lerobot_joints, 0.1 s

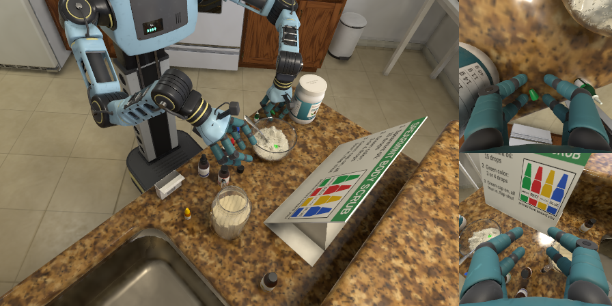R joints 49 13 -15 90 40 -85 79, 656 -119 1135, 62 45 -64, 59 -81 0, 36, tips 19 -26 131, 19 26 131, -19 26 131, -19 -26 131. L joints 66 46 -74 96 74 -90 115, 491 210 931, -1 0 -100, -38 -92 1, 24, tips 19 20 131, 19 -20 131, -19 -20 131, -19 20 131. Torso joints 751. Base. Camera 927 -445 1681, -42 43 -80, 64 76 7
{"right_j1.pos": 49.1, "right_j2.pos": 12.7, "right_j3.pos": -14.8, "right_j4.pos": 90.5, "right_j5.pos": 39.5, "right_j6.pos": -85.4, "right_j7.pos": 78.8, "right_grip.pos": 32, "right_thumb_x.pos": 18.6, "right_thumb_y.pos": -26.2, "right_thumb_z.pos": 131.0, "right_index_x.pos": 18.6, "right_index_y.pos": 26.1, "right_index_z.pos": 130.8, "right_middle_x.pos": -18.6, "right_middle_y.pos": 25.6, "right_middle_z.pos": 130.5, "right_ring_x.pos": -18.6, "right_ring_y.pos": -25.7, "right_ring_z.pos": 130.7, "left_j1.pos": 65.7, "left_j2.pos": 46.5, "left_j3.pos": -73.7, "left_j4.pos": 96.4, "left_j5.pos": 73.7, "left_j6.pos": -90.1, "left_j7.pos": 114.9, "left_grip.pos": 21, "left_thumb_x.pos": 18.6, "left_thumb_y.pos": 20.1, "left_thumb_z.pos": 130.8, "left_index_x.pos": 18.6, "left_index_y.pos": -20.0, "left_index_z.pos": 131.2, "left_middle_x.pos": -18.6, "left_middle_y.pos": -19.6, "left_middle_z.pos": 131.0, "left_ring_x.pos": -18.6, "left_ring_y.pos": 19.6, "left_ring_z.pos": 131.0, "t1.pos": 751.2, "forward.pos": 0.0, "left.pos": 0.0, "turn_left.pos": 0.0}

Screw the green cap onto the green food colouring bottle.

{"right_j1.pos": 49.1, "right_j2.pos": 12.7, "right_j3.pos": -14.9, "right_j4.pos": 90.4, "right_j5.pos": 39.5, "right_j6.pos": -85.3, "right_j7.pos": 78.8, "right_grip.pos": 32, "right_thumb_x.pos": 18.6, "right_thumb_y.pos": -26.4, "right_thumb_z.pos": 130.9, "right_index_x.pos": 18.6, "right_index_y.pos": 26.5, "right_index_z.pos": 130.7, "right_middle_x.pos": -18.6, "right_middle_y.pos": 25.4, "right_middle_z.pos": 130.5, "right_ring_x.pos": -18.6, "right_ring_y.pos": -25.5, "right_ring_z.pos": 130.7, "left_j1.pos": 65.2, "left_j2.pos": 46.4, "left_j3.pos": -73.9, "left_j4.pos": 96.2, "left_j5.pos": 73.3, "left_j6.pos": -89.4, "left_j7.pos": 114.9, "left_grip.pos": 21, "left_thumb_x.pos": 18.6, "left_thumb_y.pos": 20.4, "left_thumb_z.pos": 130.9, "left_index_x.pos": 18.6, "left_index_y.pos": -19.7, "left_index_z.pos": 131.2, "left_middle_x.pos": -18.6, "left_middle_y.pos": -19.8, "left_middle_z.pos": 131.0, "left_ring_x.pos": -18.6, "left_ring_y.pos": 19.9, "left_ring_z.pos": 131.1, "t1.pos": 751.2, "forward.pos": 0.0, "left.pos": 0.0, "turn_left.pos": 0.0}
